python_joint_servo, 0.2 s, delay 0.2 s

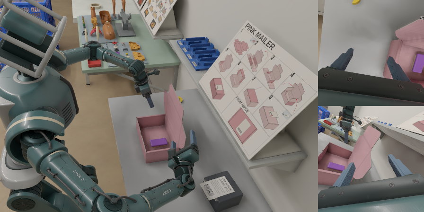R joints 82 59 -105 86 19 48 12, 545 -177 210, 32 95 0, 65 -22 73, 86. L joints 70 49 -73 107 62 -84 55, 510 209 111, 33 -1 -94, -3 -100 0, 88. Torso joints 378. Base. Camera 215 -849 981, 24 73 -64, 96 -26 6
right.servo_j([1.434, 1.031, -1.839, 1.493, 0.335, 0.840, 0.215])
right.gripper.move(0.086)
left.servo_j([1.217, 0.848, -1.270, 1.873, 1.083, -1.469, 0.956])
left.gripper.move(0.088)
torso.move(0.378)
base.move(0.000, 0.000, 0.000)

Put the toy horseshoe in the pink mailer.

right.servo_j([1.435, 1.031, -1.839, 1.494, 0.334, 0.840, 0.217])
left.servo_j([1.230, 0.814, -1.271, 1.512, 1.121, -1.318, 0.657])
